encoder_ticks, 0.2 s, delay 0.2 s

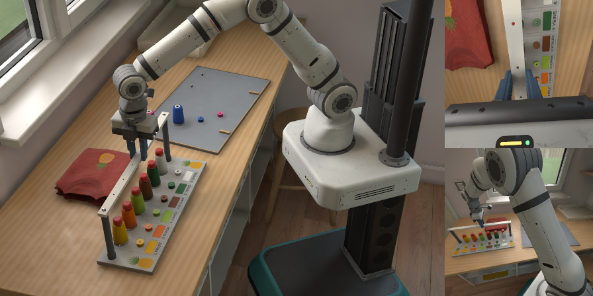R joints -3 30 90 -1 60 128, 631 28 180, 0 -1 -100, -82 57 -1, 20. Torso joints 457. Base. Camera 820 1350 1176, -24 -76 -60, -95 32 -2
2014,2393,3069,2040,2729,3504,20,457,0,0,2048

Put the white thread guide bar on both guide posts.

2016,2412,3081,2047,2703,3498,11,456,0,0,2048
